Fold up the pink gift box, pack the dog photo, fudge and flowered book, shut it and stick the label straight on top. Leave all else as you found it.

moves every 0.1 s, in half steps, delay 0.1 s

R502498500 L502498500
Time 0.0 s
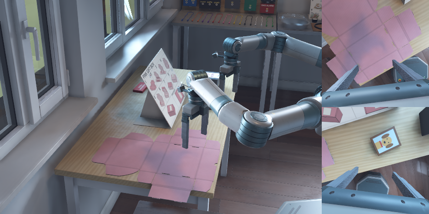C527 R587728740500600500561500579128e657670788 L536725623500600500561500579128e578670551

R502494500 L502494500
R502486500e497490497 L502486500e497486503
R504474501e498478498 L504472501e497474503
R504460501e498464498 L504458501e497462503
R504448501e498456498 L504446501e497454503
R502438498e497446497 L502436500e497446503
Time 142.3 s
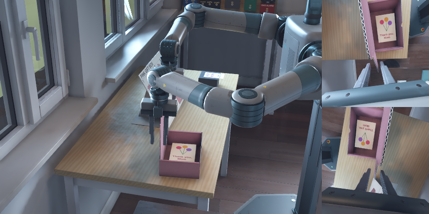C527 R509709670499600500401499512036e542626747 L499709593498600500599501488036e567645540

hold
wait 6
R503496504 L502496502
hold
hold
hold
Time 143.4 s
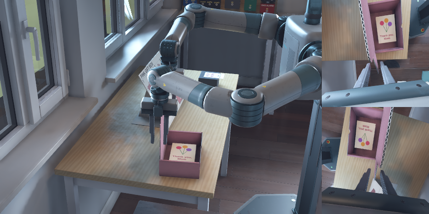C527 R509709670498600500401498512036e542626747 L499709593499600500599501488036e567645540

R502498502500500500464 L502498502500500500464
hold
hold
hold
R504498501500504500500 L504496501500496500500
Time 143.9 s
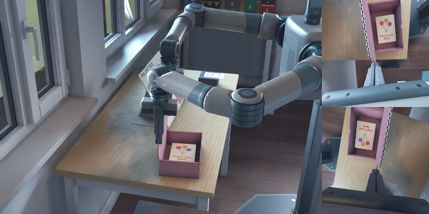C527 R509709670499600500401499512002e542626747 L499709593499600500599501488002e567645540

R510498500500522500500 L511498502500476500500
R520498498500548500500 L519498502500452500500
R529498492498578500500e499494494 L530498506500422500500
R536498485498600500500e500486490 L537498511500402500500
R536498476498616500500e498486480 L542498518502386500500
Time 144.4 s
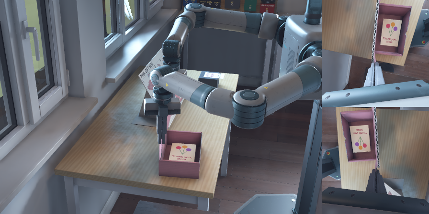C527 R512709669498600500409498542002e543625747 L502709593498600500598502519002e568645539

R532498469498624498500e496492470 L542498526502376498500
R527498462498628498500e494494462 L537498533502372498500
R520498459498628498500e495490458 L530498539502372498500
R512498459498626498500 L523498542502376498500
R506498460498618498500 L517498543502382498500e482506522
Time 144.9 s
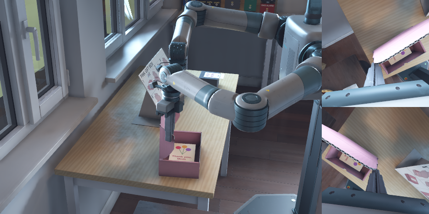C527 R518709661498600500487500599002e542621740 L510709600498600500536501593002e569648538

R502498469498596500500 L510498537502404498500
R499498478498570500500 L506498527502430500500
R500498490498540500500 L503498516500460500500
hold
hold
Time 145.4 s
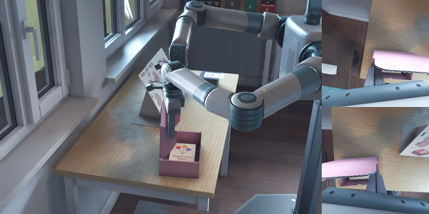C527 R517709656499600500535500594002e541621735 L511709605498600500489500599002e567648541

R503498504500498500500 L504498499500502500500
R504498511500478500500 L503498493500522500500
R506498521500452500500 L503498483500546500500
R504498532500424500500e502506528 L499498474500576500500
R502498538502402500500 L495498466498598500500
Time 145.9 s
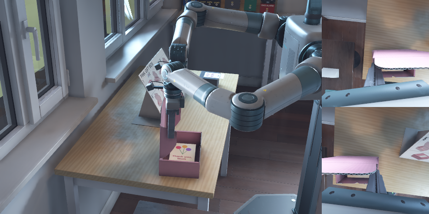C527 R518709657499600500519500598002e542621736 L511709603498600500505500600002e568648540

R496498542502390500500 L488498464498610500500
R492498540502390500500 L483498467498608500500
R493498528500422500500 L487498478498578500500
hold
R503498505 L500498498
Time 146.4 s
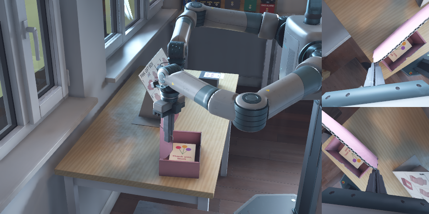C527 R516709665499600500450499586002e542623744 L508709596498600500570501572002e570647537

R504498501500496500500
R502498502
hold
hold
R502498502500500500524 L502498502500500500524
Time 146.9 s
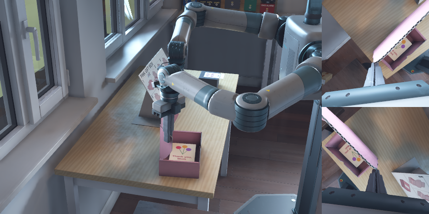C527 R516709665499600500448499586002e542623745 L508709596498600500570501571002e570647537

hold
hold
hold
R522494516e503490514 L504472501e493482504
R559484537500502500500 L506426499e493458504
